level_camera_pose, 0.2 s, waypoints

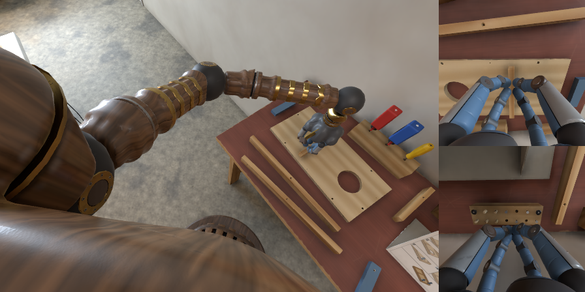R 932 759 90, 1 100 0, 19 0 98, 3, tips 0 -10 179, 12 0 179, 0 12 179, -11 0 179. L 372 772 392, 0 100 0, -97 -1 25, 12, tips 0 16 179, 16 0 179, 0 -16 179, -16 0 179. Base. Camera 877, 0 89 45, 100 0 0
R733690272501600500519500598003t500500500i500500500m500500500r500500500 L593693348500600500403499525012t500500500i500500500m500500500r500500500 B500500500

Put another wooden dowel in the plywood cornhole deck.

R726689283500600500514500599000t500504498i494500496m500494497r507500496 L593693348500600500403500525012r499500499
